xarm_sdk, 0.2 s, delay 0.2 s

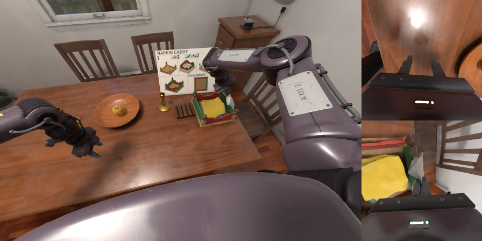R 606 -419 139, 0 -55 -83, 0 -83 55, 3. L 403 324 117, 1 1 -100, 100 0 1, 50. Base. Head -12 56. Camera 126 -14 667, 54 -12 -83, -21 -98 0
right.set_servo_cartesian([605.5, -418.5, 138.7, 146.6, 0.1, 0.0])
right.set_gripper_position(25)
left.set_servo_cartesian([402.9, 323.8, 117.1, 179.7, -0.4, 90.0])
left.set_gripper_position(383)
base.move(0.0, 0.0, 0.0)
head.move(-11.9, 55.9)

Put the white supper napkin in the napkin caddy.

right.set_servo_cartesian([604.5, -396.3, 125.0, 145.9, -0.2, 0.0])
right.set_gripper_position(36)
left.set_servo_cartesian([402.8, 323.6, 117.2, 179.6, -0.4, 89.9])
base.move(0.0, 0.1, 0.0)
